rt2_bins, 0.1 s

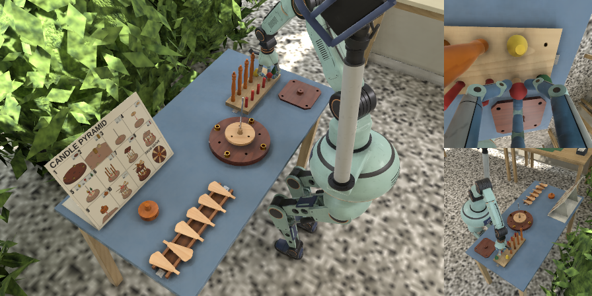R 401 -261 58, -9 -16 -98, -50 -85 18, 26, tips 0 -20 146, 18 10 146, -19 11 146. Base. Camera -169 1067 1186, 34 -55 -76, -84 -54 1

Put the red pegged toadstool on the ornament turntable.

0 128 128 132 128 128 128 235 128 128 128 128 128 128 128 128 128 128 128 128
